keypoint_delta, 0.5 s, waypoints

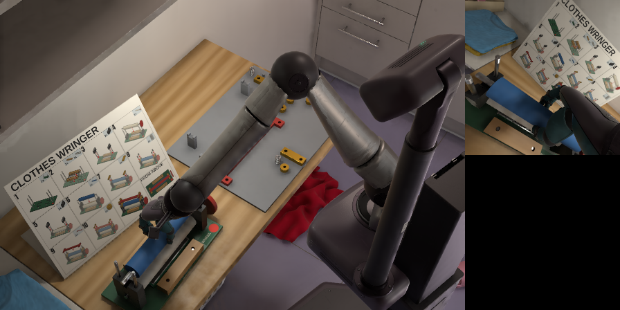R -176 1411 873, 11 99 -8, -84 14 53, 39, tips 15 21 124, 24 75 125, 7 75 125, -10 43 56, -22 42 51. Base. Camera 1534, 0 78 63, 100 0 0

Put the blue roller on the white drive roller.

R501523499487502508512498492t503532489i498482496m499483494r500500500l500500500 B500500500
